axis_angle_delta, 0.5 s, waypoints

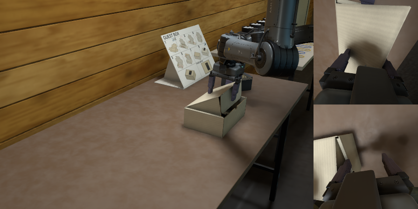R 267 -125 88, 4 17 -98, -2 -99 -17, 94. L 249 52 128, 9 0 -100, -100 2 -9, 90. Base. Camera -182 1243 611, 48 -78 -39, -85 -53 1

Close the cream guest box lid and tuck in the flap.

right position: 0.0 -0.1 -0.6; rotation: -1.00 0.04 -0.04 1.7
left position: -2.4 0.0 -1.3; rotation: 0.05 1.00 0.07 2.1; gripper: 9.0
base: 0.0 0.0 0.0
